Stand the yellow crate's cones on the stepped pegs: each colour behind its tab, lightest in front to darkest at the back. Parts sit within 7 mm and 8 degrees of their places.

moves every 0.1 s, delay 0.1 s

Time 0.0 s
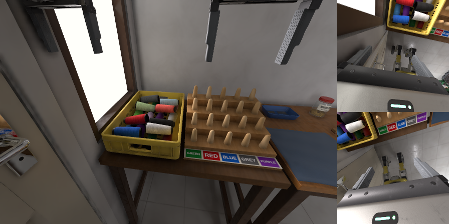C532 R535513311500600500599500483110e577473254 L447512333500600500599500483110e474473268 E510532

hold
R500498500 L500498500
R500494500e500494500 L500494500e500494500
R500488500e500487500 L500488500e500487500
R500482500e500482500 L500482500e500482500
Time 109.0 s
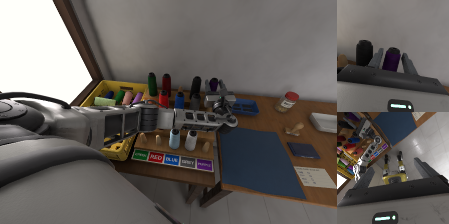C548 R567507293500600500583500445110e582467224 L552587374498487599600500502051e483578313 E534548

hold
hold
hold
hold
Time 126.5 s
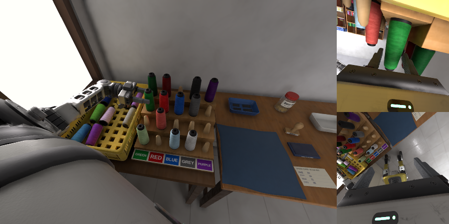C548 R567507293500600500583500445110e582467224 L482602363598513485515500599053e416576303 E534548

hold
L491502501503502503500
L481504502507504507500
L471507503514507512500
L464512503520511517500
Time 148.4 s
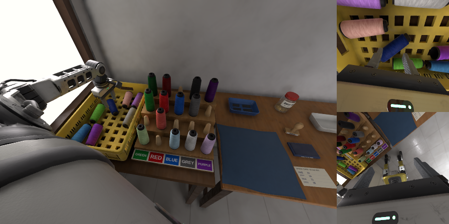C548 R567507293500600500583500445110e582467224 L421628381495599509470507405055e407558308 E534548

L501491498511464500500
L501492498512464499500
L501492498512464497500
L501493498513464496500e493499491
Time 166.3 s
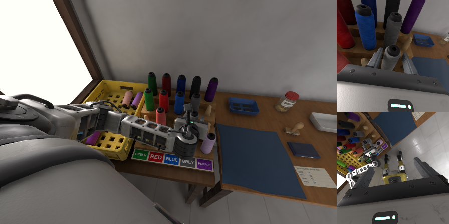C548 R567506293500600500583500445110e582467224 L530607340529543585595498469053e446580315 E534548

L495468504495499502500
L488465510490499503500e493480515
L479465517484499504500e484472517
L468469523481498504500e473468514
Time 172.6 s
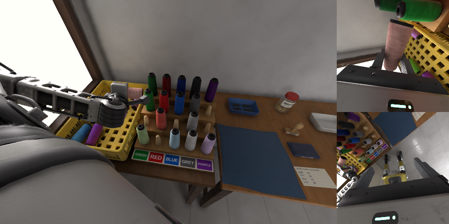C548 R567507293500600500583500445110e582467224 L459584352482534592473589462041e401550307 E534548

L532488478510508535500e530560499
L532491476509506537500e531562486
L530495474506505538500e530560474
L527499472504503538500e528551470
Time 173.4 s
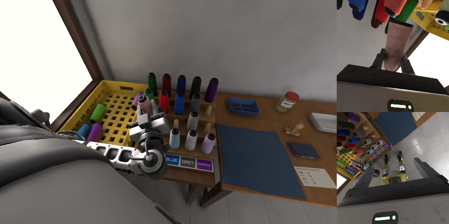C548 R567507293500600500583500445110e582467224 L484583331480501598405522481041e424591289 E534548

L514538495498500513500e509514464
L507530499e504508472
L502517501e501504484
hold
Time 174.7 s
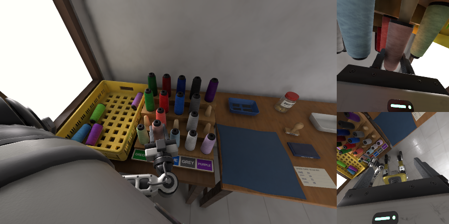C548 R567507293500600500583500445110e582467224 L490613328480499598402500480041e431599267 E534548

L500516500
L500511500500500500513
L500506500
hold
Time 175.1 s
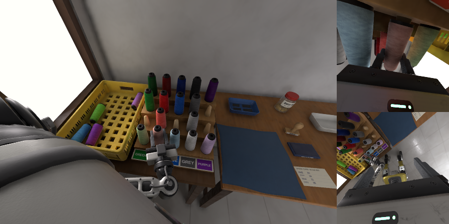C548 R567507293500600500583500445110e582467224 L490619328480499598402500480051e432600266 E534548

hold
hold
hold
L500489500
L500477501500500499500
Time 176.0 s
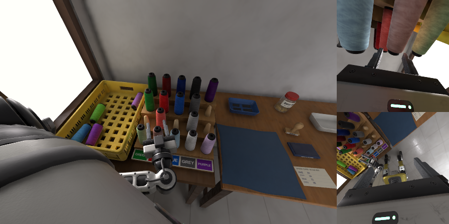C548 R567507293500600500583500445110e582467224 L489604330480500598402508480054e429599267 E534548

L475471527500498470500e478488514
L471482531497497466500
L469491531496496465500
L467496530495494465500
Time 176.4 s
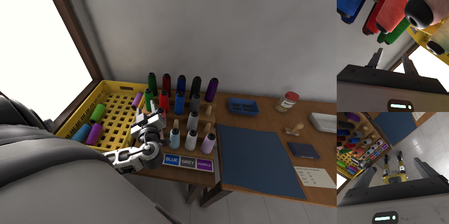C548 R567507293500600500583500445110e582467224 L476593344480514597421556475054e417591273 E534548

L465500528493492465500
L463503526491490465500
L461505524490488466500
L460506522489487467503
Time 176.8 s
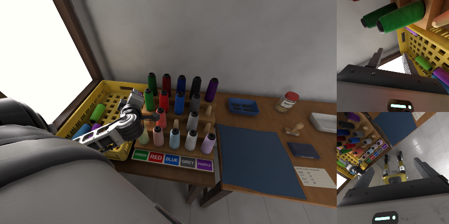C548 R567507293500600500583500445110e582467224 L461593355479533592458582461054e410587272 E534548

L459508520489485468500
L458509517489482469500
L457509513489480471500
L458509510489479472500
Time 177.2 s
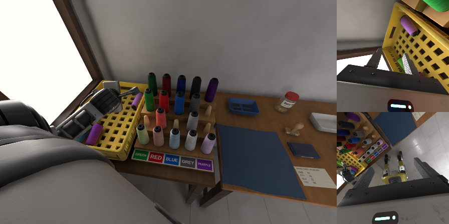C548 R567507293500600500583500445110e582467224 L443596363480557579512582444057e408585268 E534548

L459509507489477473500
L461509505489475474500
L463510503488473475500
L464511500487471477500
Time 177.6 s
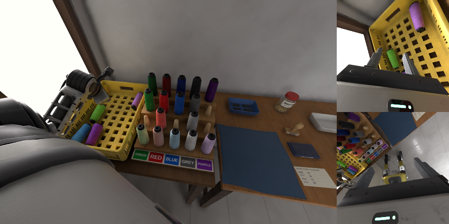C548 R567507293500600500583500445110e582467224 L425600366483577561562557446057e412588270 E534548

L465512497485471480500
L467515494484471482500
L470521492484472486500
L473527492484476490500
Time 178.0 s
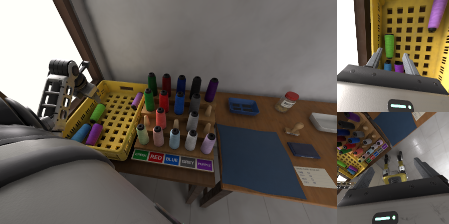C548 R567507293500600500583500445110e582467224 L410607364488593535594522473057e416589280 E534548

L482529494489486494500
L491527498495495498500
L496516499
L499505500
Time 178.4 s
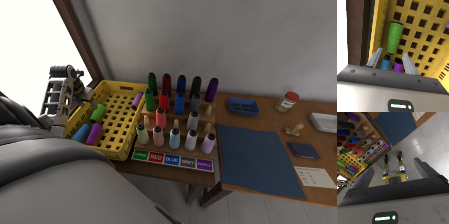C548 R567507293500600500583500445110e582467224 L404619362491598519599512488057e418589284 E534548

hold
L500500500
L500502500
L499515500500499500500
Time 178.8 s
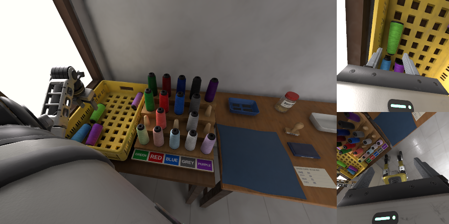C548 R567507293500600500583500445110e582467224 L403619362490598519598512488057e418589284 E534548

L497530500
L496538501
L496538502
L497531502
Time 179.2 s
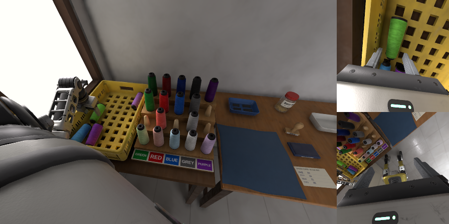C548 R567507293500600500583500445110e582467224 L402632362490598519599512489057e419591282 E534548

L497521501
L499510501
L500503500
hold
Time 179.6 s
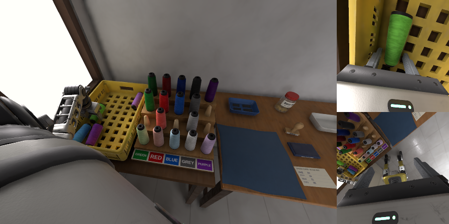C548 R567507293500600500583500445110e582467224 L401640363490598519599512489057e421592282 E534548

L500500500500500500474
hold
hold
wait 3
L500489500500500499500
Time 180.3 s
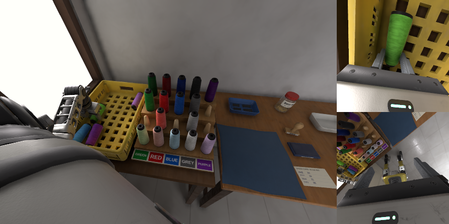C548 R567507293500600500583500445110e582467224 L401640363490598519599512489040e421592282 E534548

L503476499499500497500
L513465497498498488500
L523459495496496479500
L531461493494491474500
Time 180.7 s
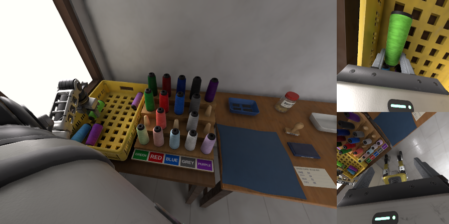C548 R567507293500600500583500445110e582467224 L404631362498598518599504490040e420591283 E534548

L535466493491485471500e503496515
L536471492488480472500e497494510
L535473492486478474500e496494506
L536474492483478475500e494494502
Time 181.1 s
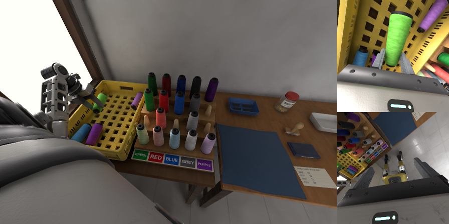C548 R567506293500600500583500445110e582467224 L418616359534593510593464513040e420588289 E534548

L537474492481479476500e492495499
L538475490479480477500e493497498
L539475490477481478500e498500498
L540476491475483478500e501501498
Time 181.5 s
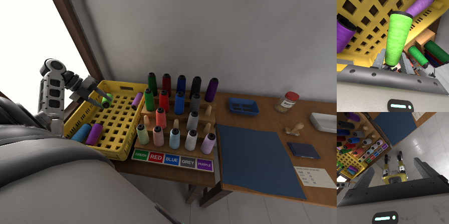C548 R567507293500600500583500445110e582467224 L436603355566575501561445556040e418587289 E534548

L540477491474485479500e499501495
L538478491473487480500e492498492
L538479491471489480500e488496490
L538480490470490480500e488495491
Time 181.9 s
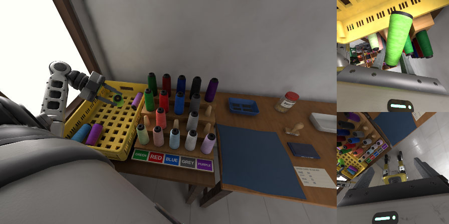C548 R567507293500600500583500445110e582467224 L451595351585553494534456583040e416587287 E534548

L539481490470492481500e491497491
L541484490473496483500e502504494
L541489491478498486500
L531500493488499492500
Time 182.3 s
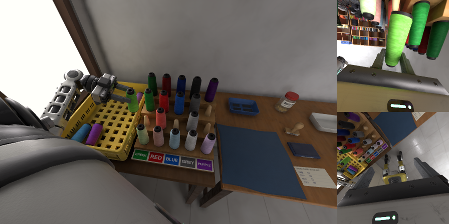C548 R567507293500600500583500445110e582467224 L469586347596523486516490598040e414586283 E534548

L519510495
L508509498500500499500
L502504500
hold
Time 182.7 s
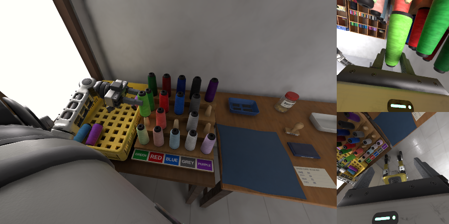C548 R567507293500600500583500445110e582467224 L478588345598514485515500599040e418590282 E534548

hold
L499510500
L499521500500500501500
L500528500
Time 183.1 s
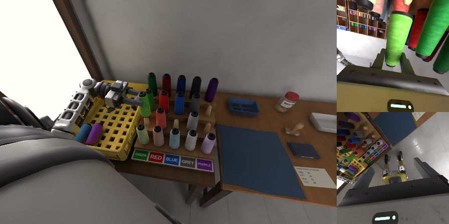C548 R567507293500600500583500445110e582467224 L478590345598514485515500599040e418590282 E534548

L500529500501500501500
L500527500
L500522500
L500516500
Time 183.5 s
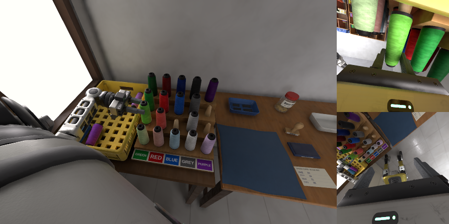C548 R567507293500600500583500445110e582467224 L478602345598515485515499599040e420592281 E534548

L500512500500500500513
hold
hold
L499500500
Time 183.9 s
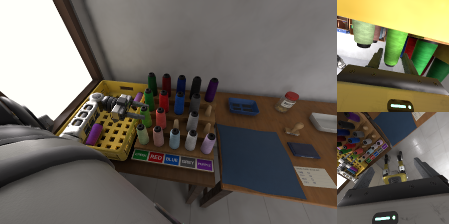C548 R567507293500600500583500445110e582467224 L478608345598515485515499599053e422592281 E534548

hold
hold
hold
L499492500503500500500
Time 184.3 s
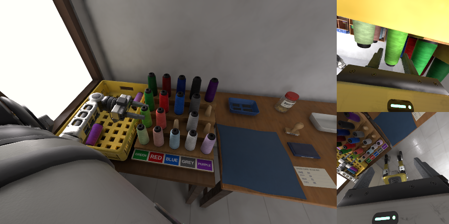C548 R567507293500600500583500445110e582467224 L478608345598515485515499599053e422592281 E534548

L496485501508500501500
L488487501517500504500
L481494501525500508500
L476501501531500512500
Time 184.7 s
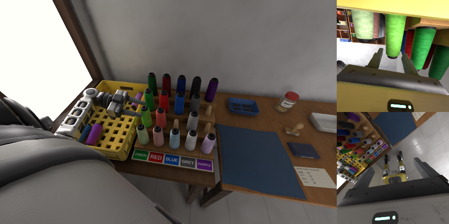C548 R567507293500600500583500445110e582467224 L474603345597522489516481597053e419591280 E534548

L472506501534501515500
L469509500534502518500
L466511498532503520504
L464513497530505522500
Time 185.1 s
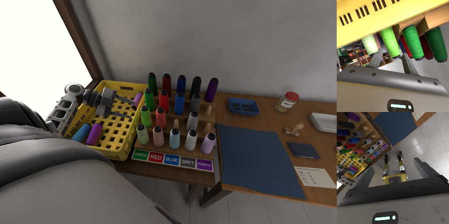C548 R567507293500600500583500445110e582467224 L461606345588548505528442576053e412588272 E534548

L462513497529507523500
L460513495527509525500
L459513494525510526500
L459512493524512527500
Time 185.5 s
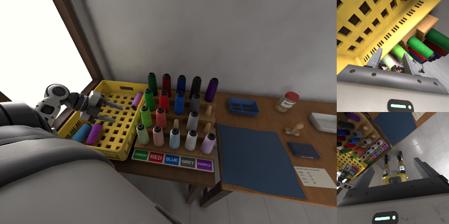C548 R567507293500600500583500445110e582467224 L444612343567571522559432543057e407584262 E534548

L460511492522513528500
L461510491519513530500
L462509490517513532500
L464507490514511531500
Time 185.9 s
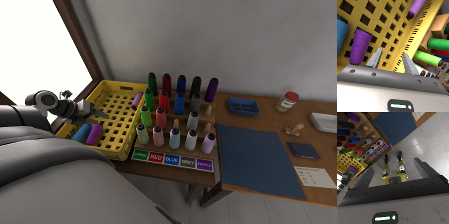C548 R567507293500600500583500445110e582467224 L426616339537585537590457509057e403580249 E534548

L467506489510509529500
L473505490506505524500
L481504491504502516500e508502485
L490503495502500508500e509506491
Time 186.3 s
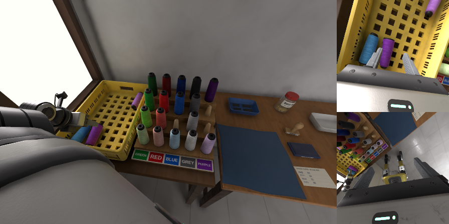C548 R567507293500600500583500445110e582467224 L412619334505589546600498495057e404575237 E534548

L497501499
hold
hold
hold
L500516500
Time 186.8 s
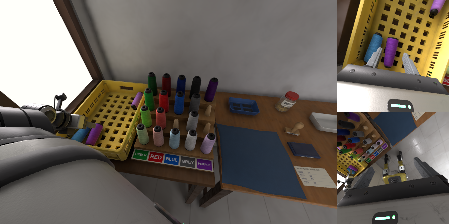C548 R567507293500600500583500445110e582467224 L411619334502588547600500495057e405576237 E534548

L499532500
L499539500
L500538501
L500531501
